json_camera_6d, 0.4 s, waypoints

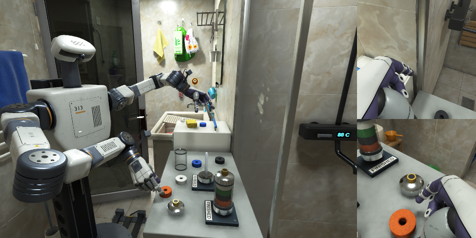R -72 258 716, 56 74 37, 28 25 -92, 42, tips 15 8 124, 15 86 125, 6 43 74, -10 40 66, -22 39 60. L 138 -53 967, 35 91 -23, -82 17 -55, 72, tips 15 12 123, 15 -105 124, 6 -44 74, -10 -40 66, -21 -39 60. Base. Camera 482, -1 -96 -27
{"right": {"position": [-0.072, 0.258, 0.716], "rotation": [0.779, -0.623, 0.067, 0.283, 0.254, -0.925], "gripper": 0.042, "thumb": [0.015, 0.008, 0.124], "index": [0.015, 0.086, 0.125], "middle": [0.006, 0.043, 0.074], "ring": [-0.010, 0.040, 0.066], "little": [-0.022, 0.039, 0.060]}, "left": {"position": [0.138, -0.053, 0.967], "rotation": [0.464, -0.382, -0.799, -0.816, 0.168, -0.554], "gripper": 0.072, "thumb": [0.015, 0.012, 0.123], "index": [0.015, -0.105, 0.124], "middle": [0.006, -0.044, 0.074], "ring": [-0.010, -0.040, 0.066], "little": [-0.021, -0.039, 0.060]}, "base": [0.000, 0.000, 0.000]}

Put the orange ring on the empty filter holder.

{"right": {"position": [-0.054, 0.281, 0.728], "rotation": [0.779, -0.623, 0.069, 0.285, 0.254, -0.924], "gripper": 0.033, "thumb": [0.015, 0.013, 0.124], "index": [0.015, 0.078, 0.125], "middle": [0.006, 0.043, 0.074], "ring": [-0.010, 0.040, 0.066], "little": [-0.021, 0.039, 0.060]}, "left": {"position": [0.138, -0.053, 0.967], "rotation": [0.464, -0.382, -0.799, -0.816, 0.167, -0.554], "gripper": 0.072, "thumb": [0.015, 0.012, 0.123], "index": [0.015, -0.106, 0.124], "middle": [0.006, -0.044, 0.074], "ring": [-0.010, -0.040, 0.066], "little": [-0.022, -0.038, 0.060]}, "base": [0.000, 0.000, 0.000]}
